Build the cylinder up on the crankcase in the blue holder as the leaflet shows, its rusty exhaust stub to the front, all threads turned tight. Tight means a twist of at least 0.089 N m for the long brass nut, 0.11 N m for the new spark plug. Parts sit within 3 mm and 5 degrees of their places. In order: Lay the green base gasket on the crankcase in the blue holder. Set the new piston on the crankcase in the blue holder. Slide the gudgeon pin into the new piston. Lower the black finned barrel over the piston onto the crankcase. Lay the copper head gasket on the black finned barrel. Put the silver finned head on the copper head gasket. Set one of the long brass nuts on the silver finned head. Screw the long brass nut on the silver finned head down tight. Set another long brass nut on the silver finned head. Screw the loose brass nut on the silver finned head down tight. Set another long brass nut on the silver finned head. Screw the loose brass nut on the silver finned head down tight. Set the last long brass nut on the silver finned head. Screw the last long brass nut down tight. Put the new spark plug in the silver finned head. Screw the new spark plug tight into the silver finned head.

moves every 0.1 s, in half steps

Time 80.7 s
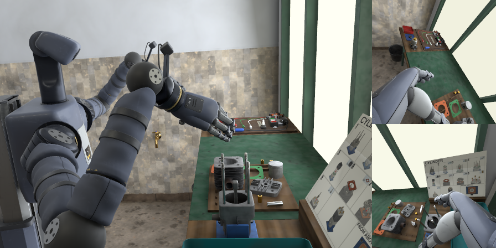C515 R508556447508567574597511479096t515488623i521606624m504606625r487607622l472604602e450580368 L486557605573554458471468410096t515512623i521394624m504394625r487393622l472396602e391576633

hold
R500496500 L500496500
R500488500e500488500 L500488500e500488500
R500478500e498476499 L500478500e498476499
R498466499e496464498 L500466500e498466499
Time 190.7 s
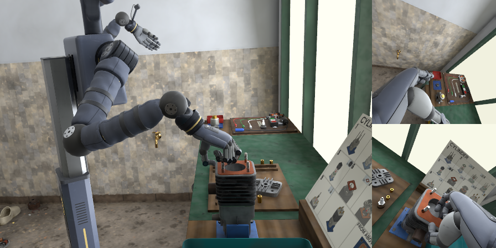C515 R518592465507600506599493491016t517525607i517569608m506544574r490539567l479539559e417572479 L458509719582554483502468405096t515512623i521394624m504394625r487393622l472396602e358527715

R499448497r500501500
R499448502r500500499
R501460503r500500498
R501476503
L500500500
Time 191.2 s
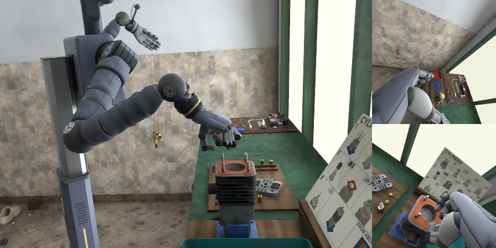C515 R518581465507600507599493490015t517526607i517569608m506544574r490540567l479539560e419568475 L458509719582554483502468405096t515512623i521394624m504394625r487393622l472396602e358527715

hold
hold
hold
Rt500498501i500503501m500500501
Rt500488510i499516507m499504513r500500504l500499501
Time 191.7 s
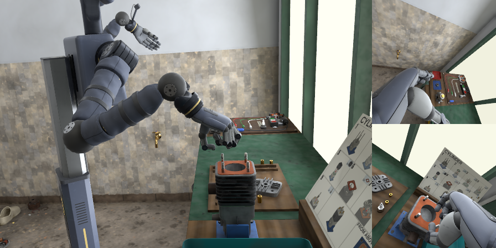C515 R518581465507600507599493491016t517525607i517569608m506544574r490540567l479539560e420568475 L458509719582554483502468405096t515512623i521394624m504394625r487393622l472396602e358527715

Rt500469515i500538507m498525534r498509528l501499516
Rt498451505i503548500m498565537r495545547l497520540
Rt497452490i505542492m499578519r495581534l492563538
Rt496470486m500556500r498572511l489583506
Rt499487490i502510495m500525493r502545491l493563483
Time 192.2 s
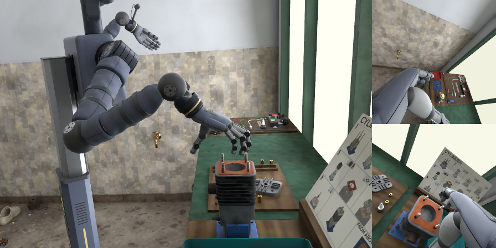C515 R518581465507600507599493490096t514468611i520627609m504621613r485612614l471597604e420568475 L458509719582554483502468405096t515512623i521394624m504394625r487393622l472396602e358527715

Rm500510495r503517492l499527481
Rt501498498r502509494l501508492
R503498503496500498500t500506505i500495505m500497504r501498503l503497504
R507494514490502493500t500505505m500496504r500496504
R515498531483506488500i500494505m500495504l501497504
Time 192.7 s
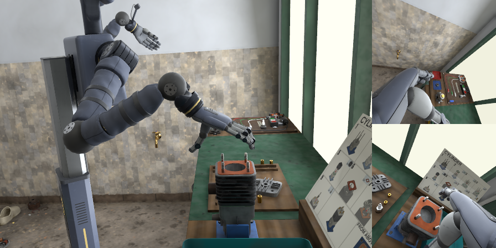C515 R519580466509600503599491490096t515468611i521626611m504626612r487626609l471621588e419569476 L458509719582554483502468405096t515512623i521394624m504394625r487393622l472396602e358527715

R524506548477508483500t500502501m500499500r500498502
R533520563477508478500t500508504i500494503m500496501r500499501
R540534576479510473500t500502501i500498501m500499500
R544544582486510472500t500505503i500495502m500498501
R546550582494510475500t500496498i500502499m500500501
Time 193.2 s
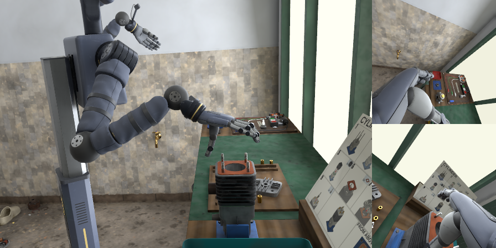C515 R529587483529594484594468485096t515473614i521620614m504623613r487624611l471619590e419582488 L458509719582554483502468405096t515512623i521394624m504394625r487393622l472396602e358527715

R547554581503512479500t501500500i500500501m500501500
R548556579507512484500t500507504i500497502m500498501
R547560576511512490500t500498499i500502499m500500501e528540568
R547562576514512498500t500496498e535520534
R546562572517512506500m500501500e548514520
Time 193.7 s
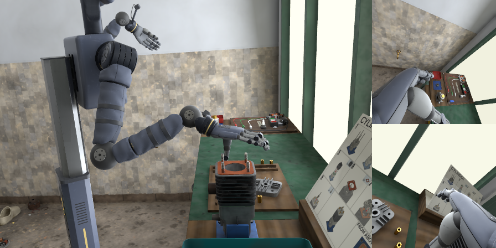C515 R542603505539591487587459472096t515473614i521622614m504623615r487624611l471619590e427595509 L458509719582554483502468405096t515512623i521394624m504394625r487393622l472396602e358527715

R547564570518512513500e560516523
R546566567518510519500e570520539
R547566565517510525500e578518551
R544564562515508531500
R539562555511506534500
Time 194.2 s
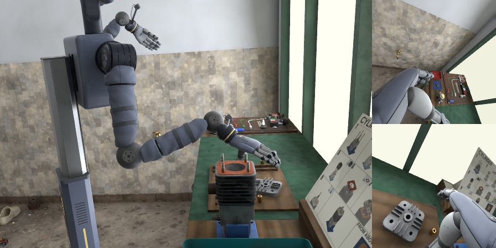C515 R554621523519598499589482458096t515470613i521623613m504623614r487624611l471619590e446599519 L458509719582554483502468405096t515512623i521394624m504394625r487393622l472396602e358527715

R531556543508506535500
R526546534506506531500
R520536524504504524500
R512528517501502516500
R505516509500500509500
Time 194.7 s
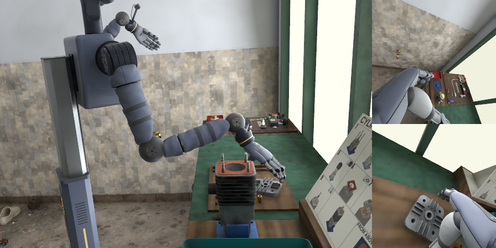C515 R560633532493600504588507454096t515470613i521623613m504623614r487624611l471619590e463598528 L458509719582554483502468405096t515512623i521394624m504394625r487393622l472396602e358527715

R501506503501500503500
hold
hold
hold
R501514498
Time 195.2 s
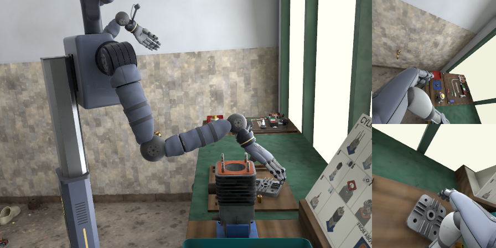C515 R560634533492600504588509454096t515470613i521623613m504623614r487624611l471619590e463598528 L458509719582554483502468405096t515512623i521394624m504394625r487393622l472396602e358527715

R501528498
R498532499
R498526499
R500522500
R500516500
